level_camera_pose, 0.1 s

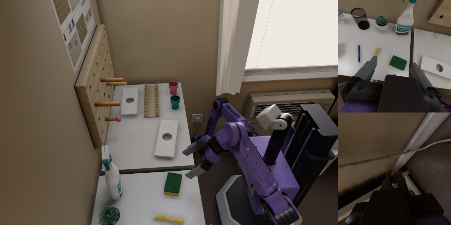R 150 1559 1381, -54 64 54, 52 76 -39, 18. L 58 770 570, -71 71 -5, -6 0 100, 94. Base. Camera 1723, -1 67 74, 100 2 0
R538890595446564554552576461018 L515693393429571495494500600094 B500500500

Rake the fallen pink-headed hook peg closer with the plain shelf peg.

R537885596451566557551574457000 L515693392
